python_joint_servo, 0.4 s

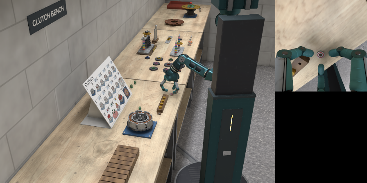R joints -51 -7 116 21 -75 148, 245 266 873, 0 -1 -100, -10 -99 1, 45, tips 0 -31 136, 27 16 137, -27 15 137. Torso joints 760. Base. Camera -1654 615 1905, 88 -6 -47, -7 -100 -2
arm.servo_j([-0.896, -0.123, 2.027, 0.364, -1.312, 2.583])
arm.gripper.move(0.045)
arm.move_thumb(0.000, -0.031, 0.136)
arm.move_index(0.027, 0.016, 0.137)
arm.move_middle(-0.027, 0.015, 0.137)
torso.move(0.760)
base.move(0.000, 0.000, 0.000)

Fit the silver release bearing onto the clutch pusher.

arm.servo_j([-0.917, -0.122, 2.011, 0.373, -1.296, 2.579])
arm.gripper.move(0.046)
arm.move_thumb(0.000, -0.031, 0.137)
arm.move_index(0.028, 0.015, 0.137)
